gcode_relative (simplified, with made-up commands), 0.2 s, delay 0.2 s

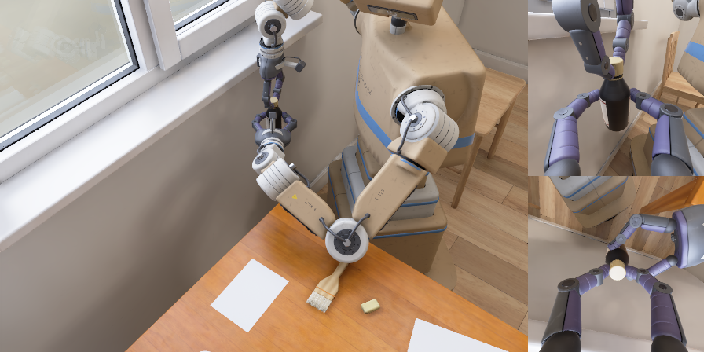R 359 -4 146, 0 0 -100, 49 87 0, 17, tips 0 -15 144, 0 19 145. L 359 3 98, -13 -98 -15, -99 13 0, 37, tips 0 25 145, 0 -28 146. Camera 423 1011 937, -1 -68 -73, -100 8 -5

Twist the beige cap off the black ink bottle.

T1 G91 G1 X-0.8 Y0.2 Z-0.6 A0.0 B0.1 C6.5 S1.5
T2 G91 G1 X0.0 Y0.0 Z0.0 A0.0 B0.0 C0.0 S22.0
